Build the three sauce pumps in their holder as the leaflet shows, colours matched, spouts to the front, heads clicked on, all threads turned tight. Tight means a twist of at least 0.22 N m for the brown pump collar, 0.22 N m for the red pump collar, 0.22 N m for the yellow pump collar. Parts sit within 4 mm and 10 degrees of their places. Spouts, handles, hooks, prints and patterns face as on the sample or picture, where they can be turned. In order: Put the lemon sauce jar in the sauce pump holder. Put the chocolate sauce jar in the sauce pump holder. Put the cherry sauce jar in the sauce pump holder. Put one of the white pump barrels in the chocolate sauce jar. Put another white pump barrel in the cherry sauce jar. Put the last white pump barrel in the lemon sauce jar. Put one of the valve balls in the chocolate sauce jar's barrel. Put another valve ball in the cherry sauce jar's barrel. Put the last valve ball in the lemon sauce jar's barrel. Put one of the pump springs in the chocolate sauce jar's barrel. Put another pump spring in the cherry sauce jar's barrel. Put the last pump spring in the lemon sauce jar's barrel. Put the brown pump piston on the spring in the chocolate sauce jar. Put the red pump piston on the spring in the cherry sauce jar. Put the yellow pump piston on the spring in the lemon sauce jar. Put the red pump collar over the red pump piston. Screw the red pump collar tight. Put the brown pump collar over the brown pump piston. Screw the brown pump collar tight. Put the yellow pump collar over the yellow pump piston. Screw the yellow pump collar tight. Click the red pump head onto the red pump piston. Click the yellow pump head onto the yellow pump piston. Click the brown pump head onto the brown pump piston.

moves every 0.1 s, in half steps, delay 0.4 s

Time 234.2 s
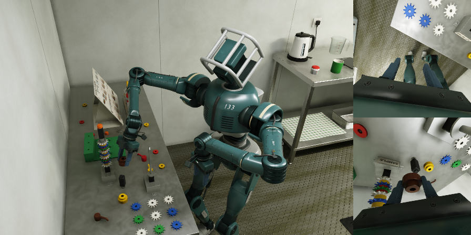C533 R431749530472590468576500435046e447674618 L526741490499600500451500587060e584679442

R508486615502482499500
R503486616501484502500
R499488619503484500500
R495490617503486500500
R493490619502486499500
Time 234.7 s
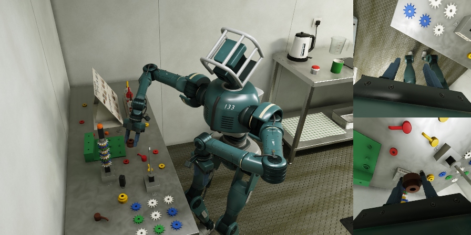C533 R437743559478591463586500449046e464685652 L526741490499600500451500587060e584679442

R492490620502486499500
R489490620502486499500e576526521
R488490618503486500500e561522512
R488490618503488500500e554516510
R488490618502488499500e539506507
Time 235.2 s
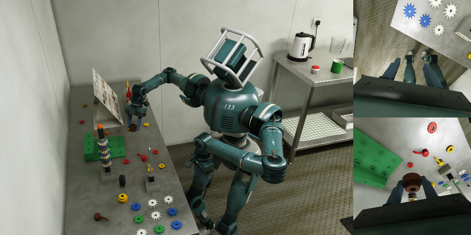C533 R438740588483591461592500461046e491699670 L526741490499600500451500587060e584679442

R488490615502488499500e527502504
R487488614502488499500e515498503
R485488615502488499500e504496502
R486486617502486499500
R488486615500486500500
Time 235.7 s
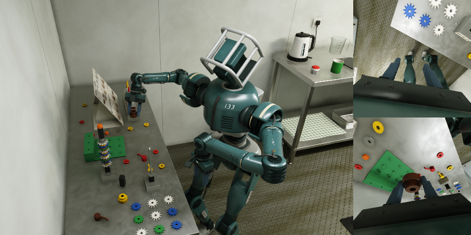C533 R435737619488591459596500473046e507704674 L526741490499600500451500587060e584679442

R489484614503488500500e488458507
R489484614503488500500e481442508
R492484607502488499500e475440505
R491488594500490500500e472448500
R493502565503492500500e477468498
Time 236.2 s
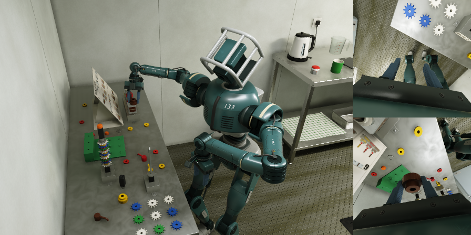C533 R432734649494590458599500485046e508702675 L526741490499600500451500587060e584679442

R495514538e485488497
R497514515e492496499
R499506506500500500500
hold
hold
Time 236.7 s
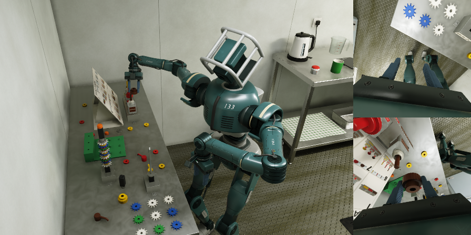C533 R430731674497590457600500494046e503690675 L526741490499600500451500587060e584679442

hold
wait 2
R498500517
R496500537
R495500545
R496500542
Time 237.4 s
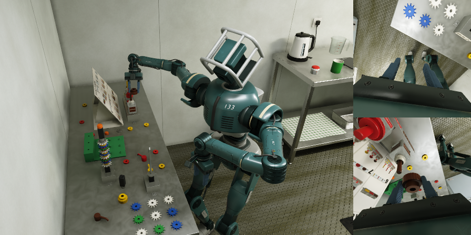C533 R429733676498591458600500495046e502689675 L526741490499600500451500587060e584679442

R497500525
hold
hold
hold
hold
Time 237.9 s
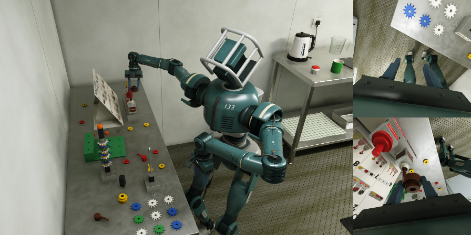C533 R429733684497591458600500494046e497688674 L526741490499600500451500587060e584679442

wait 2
R488504492
R475512482
R468522477
R472530481
R484534490
R495534497
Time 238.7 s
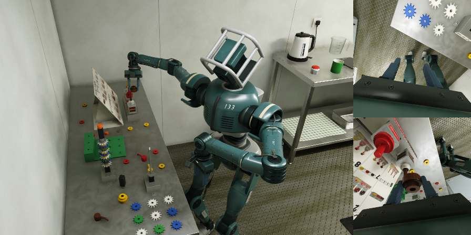C533 R427733684497591458600500494046e496688673 L526741490499600500451500587060e584679442

R500526500
R500518500
R500514500
R500514500
hold
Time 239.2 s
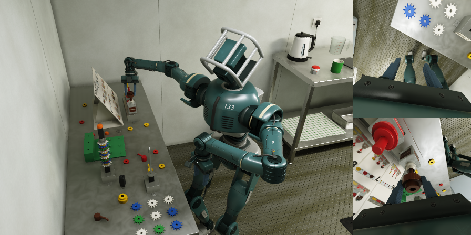C533 R422741680498591458600500494046e492689672 L526741490499600500451500587060e584679442

hold
hold
R502514499
R502528499e499518498
R502534499e499520498
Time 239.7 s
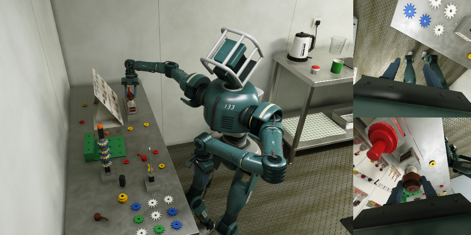C533 R422744680497591458600500494046e492690672 L526741490499600500451500587060e584679442

R500530500
R501524502
R500516500500500500518
R500510500
hold
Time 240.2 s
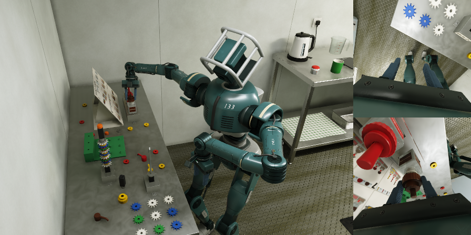C533 R423749680498591458600500494046e492693671 L526741490499600500451500587060e584679442

hold
hold
R500500500507500499500
R500500503517498499500
R500502503530498499500
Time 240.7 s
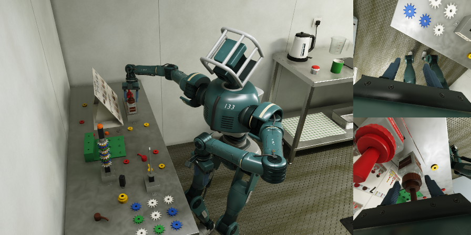C533 R423753680497591458600500494064e491694671 L526741490499600500451500587060e584679442

R501502504537500498500
R501502504540500499500
R499500506537500498500
R500500503530500499500
R500500503523494500500
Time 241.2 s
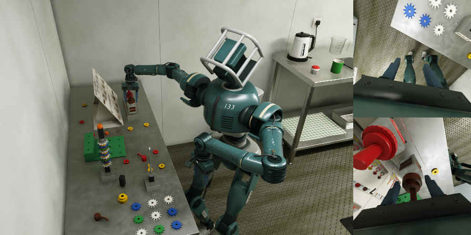C533 R423753681499596472600500495064e494692672 L526741490499600500451500587060e584679442

R501500502513466500500
R500500500504434499500e497502500
R500500500499416498500
R500500500499420498500
R500500500500448500500
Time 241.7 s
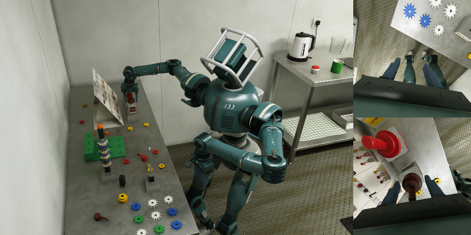C533 R423753682500600500600500499064e497687674 L526741490499600500451500587060e584679442

hold
hold
hold
hold
hold
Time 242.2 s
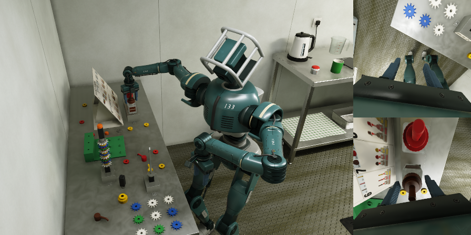C533 R423753682500600500584500554064e497686674 L526741490499600500451500587060e584679442

hold
R500502500500500500493
R498502501500500500476
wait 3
R500500500500508500500
R500500500500546500500e497506500
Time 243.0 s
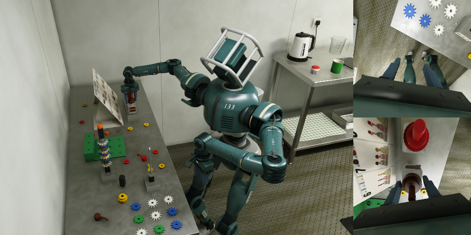C533 R423753682500600500584500554048e497686674 L526741490499600500451500587060e584679442

R500502500500590500490
R499502498501612502500e497504500
R499502498500618503500
R499502498500618503500e503502500
R500502500500620503500
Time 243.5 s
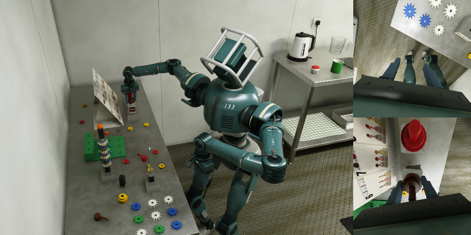C533 R423753682500600500591500542047e496687674 L526741490499600500451500587060e584679442

R497502500501618504500e506502501
R497502500501618504500
R497502500503618503500e500502500
R498502501503618503500
R498502501503618503500e506502501
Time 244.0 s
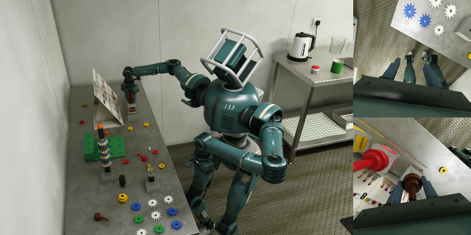C533 R423753682501600500583499444047e496687673 L526741490499600500451500587060e584679442

R500502503503620503500
R500502503503618503500
R500502503503620503500e498496501
R500502503503620500500
R500502503503618500500e499502498
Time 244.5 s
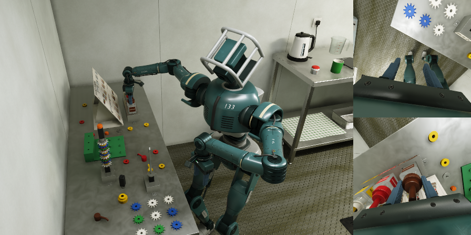C533 R423753681500600499492500400047e496687673 L526741490499600500451500587060e584679442

R500502503503618500500
R501502502501620502500e503502500
R501502502501620502500
R500502500501618502500e503500500
R500502500500618500500
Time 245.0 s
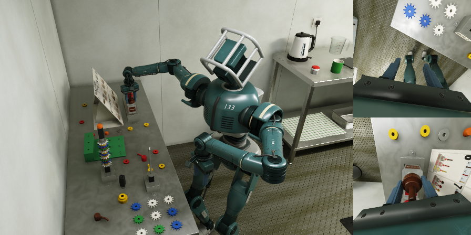C533 R422753681500600499410500457047e496686673 L526741490499600500451500587060e584679442

R500502500500618500500e494500499
R500502500501618502500
R500502500501610502510e502500499
R500502500500572500500
hold
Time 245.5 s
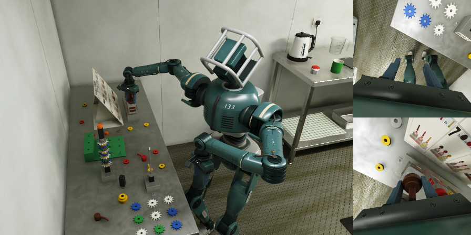C533 R423754682500600500419500558047e497686674 L526741490499600500451500587060e584679442

R500500500500504500500
R500498500501492502500
R500498500500454500500
R500500500499412498500e500504500
R499500498499390498500
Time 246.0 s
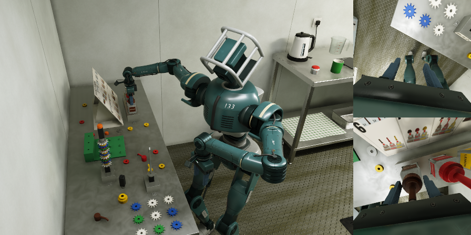C533 R423754682501600500480500598057e496686673 L526741490499600500451500587060e584679442

R500500500499386498500e500506500
R500500500502382499500
R500500500502384499500e500502500
R500500500500384497500
R500500500499384498500e500504500
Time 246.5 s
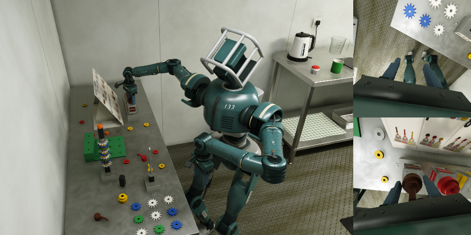C533 R423754682500600500434500575057e496686674 L526741490499600500451500587060e584679442

R500502500499382498500
R500500500499384498500e500504500
R500500500502384499500
R500500500502384499500e503502500
R501500502500384497500
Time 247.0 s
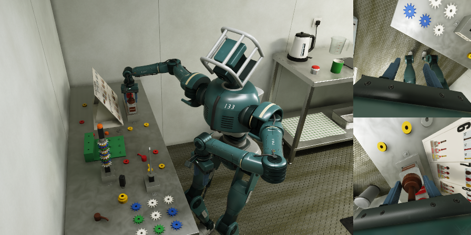C533 R423754682500600500404500471057e496686674 L526741490499600500451500587060e584679442

R498500501499386498500e497504500
R500500500499384498500
R500500500499382498500e503504500
R500500500500384497500
R500500500500384497500e502504499
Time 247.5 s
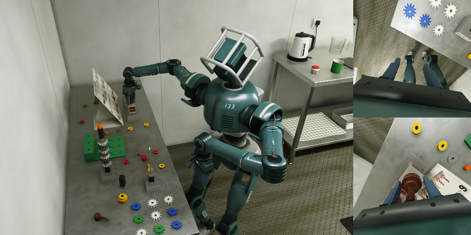C533 R423754682500600501466501406057e496687674 L526741490499600500451500587060e584678442

R500500500499382498500
R500500500499382498500
R500500500500384497500e497502500
R499500498502384499500
R500500500499384498500e503506500
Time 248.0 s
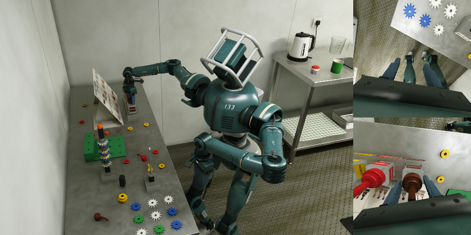C533 R423754682500600500564500423057e496687673 L526741490499600500451500587060e584679442

R501498502499390498500
R500500500499430498500
R499500498500472500500
hold
hold
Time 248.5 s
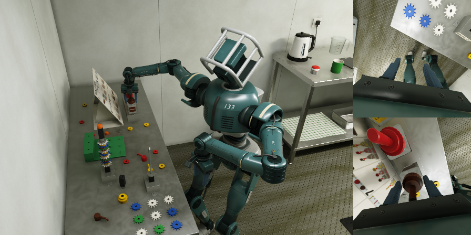C533 R423754682500600500599500516057e496687674 L526741490499600500451500587060e584679442

R501500502500500500483
hold
hold
hold
R500500500500508500500
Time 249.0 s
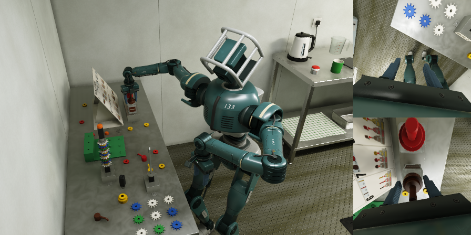C533 R422754682500600500589500546057e496687674 L526741490499600500451500587060e584679442

R500500500500546500500e497504500
R500500500500588500490
R500500500501612502500e497502500
R500502500501616502500
R500500500500618503500
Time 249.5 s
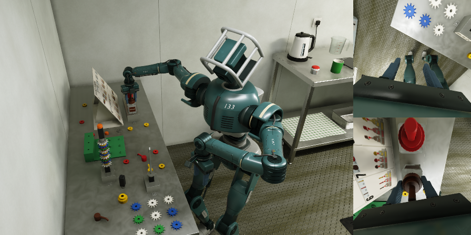C533 R423754682500600500591500542047e497687674 L526741490499600500451500587060e584679442

R498500501500616503500e503502500
R498500501501616502500
R498502501503616503500e503502500
R500502500503616503500
R500502500503616503500e506502501
